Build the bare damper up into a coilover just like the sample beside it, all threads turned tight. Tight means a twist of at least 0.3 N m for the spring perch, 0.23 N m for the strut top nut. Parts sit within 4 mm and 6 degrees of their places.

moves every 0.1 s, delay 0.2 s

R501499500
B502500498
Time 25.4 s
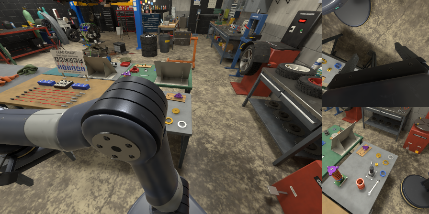C541 R406607297501600501425501434110e487529284 E458541

B508502491
B517504482
R499501502 B526505472
B533506464
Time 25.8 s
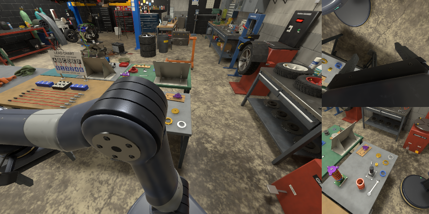C541 R406607297501600501425501434110e487529284 E458541

B540507457
B547508449
B553509442
B559509436
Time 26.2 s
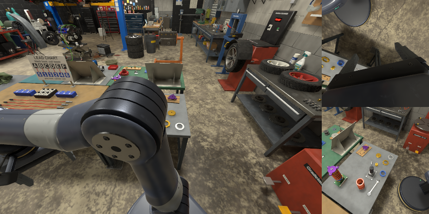C541 R406607297501600501425501434110e487529284 E458541

B563510433
B566510429
B568510426
B569510425
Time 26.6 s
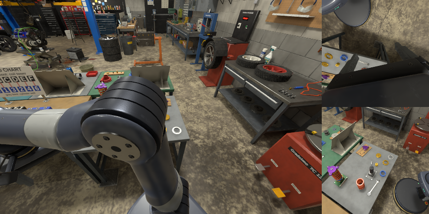C541 R406607298501600501425501434110e487529284 E458541

B570510424
B568510427
B567510428
B563510432
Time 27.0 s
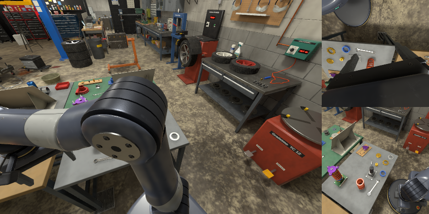C541 R406607298501600500425501434110e487529284 E458541

B558509437
B553509442
B548508447
B541507456
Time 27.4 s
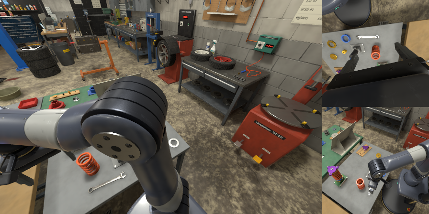C541 R406607297501600500425501434110e487529284 E458541

B533506464
B525505473
B517504482
B509502491
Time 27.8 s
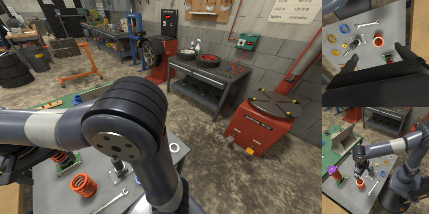C541 R406607297501600500425501434110e488529283 E458541

hold
hold
hold
hold
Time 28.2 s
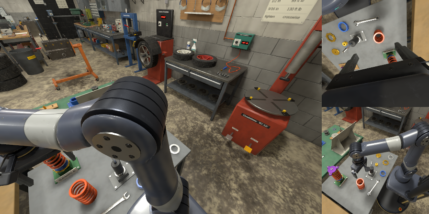C541 R406607297501600500425501434110e487529284 E458541

E503501
E521509
E550521
E578533
E590538
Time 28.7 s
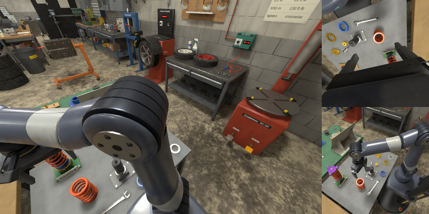C542 R409607302501600500422501437110e489529284 E461542

E581534
E553523
hold
hold
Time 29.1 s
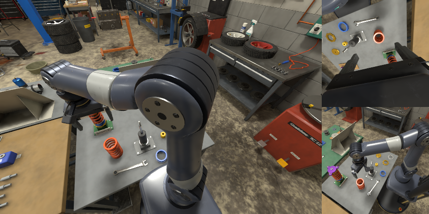C551 R438604330501600500405501468110e508526286 E481550

hold
hold
hold
hold
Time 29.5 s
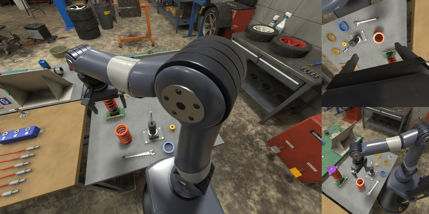C552 R444604334501600500404501474110e511526285 E484552

R510504500499500500492
R521509501497500501500
R535515503496499500500
R544519504496499499500
R549522503495499498500
R551523503494499498500
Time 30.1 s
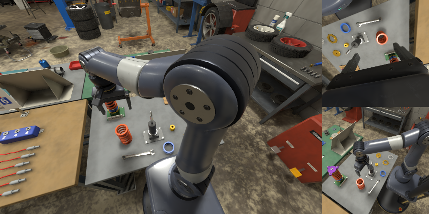C552 R455609334501600496404500473102e516525283 E484552

R550522504494499498500
R551523504495499498500
R551523504495499498500
R550523504495499498500
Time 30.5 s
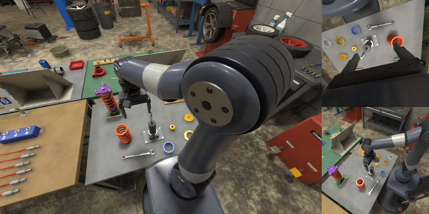C552 R476619336503599487404499472102e521524282 E484552

R550525505494499497500
R550527505493500497500
R548529507492500496500
R546531507492501496500
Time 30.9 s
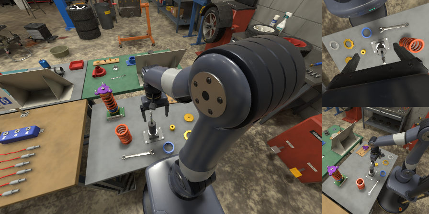C552 R498630337506597478404499471102e522525287 E484552

R544533509491502496500
R542535509490502496500
R539537511490503496500
R537539512489504496500
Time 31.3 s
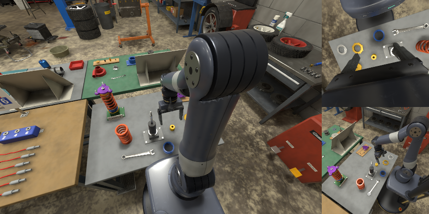C552 R517643340509593464404499473102e522529305 E484552

R535540512488504496500
R533542513487505496500
R530542513487505497500
R529541513487505497500
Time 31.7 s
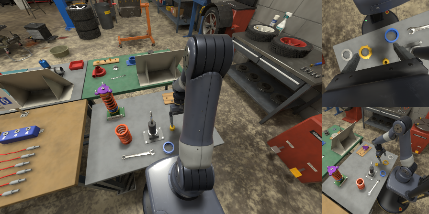C552 R533661344510585448402499479102e528543330 E484552

R527540512487505497500
R524536511489504497500
R518527508492503498500
R512517505495502499500
